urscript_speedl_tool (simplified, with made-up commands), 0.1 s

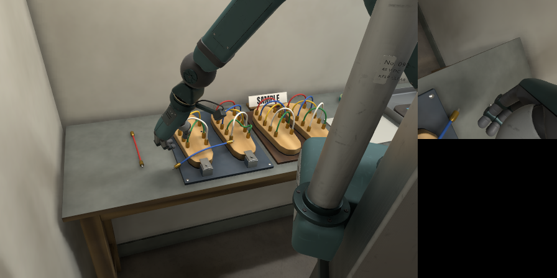R -52 512 650, 18 84 51, -82 42 -39, 26, tips 15 26 125, 21 67 125, 4 67 125. Base. Camera 612, 4 61 79, 100 -6 0

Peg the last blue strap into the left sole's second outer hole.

speedl(in_tool([0.008, -0.001, 0.013, -0.19, 0.22, 0.66]), a=5)
rq_move(196)
set_thumb([0.000, 0.000, 0.000])
set_index([0.000, 0.000, 0.000])
set_middle([0.000, 0.000, 0.000])
set_base([0.000, 0.000, 0.00])
